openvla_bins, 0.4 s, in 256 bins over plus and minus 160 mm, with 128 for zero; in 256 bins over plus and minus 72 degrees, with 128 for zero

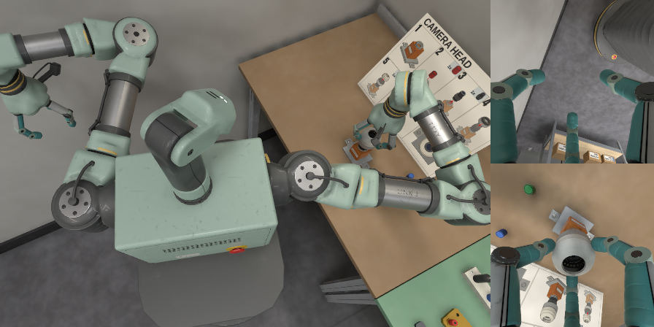R 379 -81 938, -1 39 92, -47 -82 34, 55, tips 0 -34 146, 32 18 146, -31 18 146. L -496 -110 808, -1 39 92, 99 12 -4, 81, tips 0 49 146, 42 -24 146, -42 -24 146. Base. Camera 1781, 0 -39 -92

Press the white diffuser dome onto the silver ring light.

128 124 120 128 128 128 153 128 113 129 141 136 128 115 136 128 128 128 128 128 128 128 147 128 128 128 128 128 128 128 128 128 128 128 128
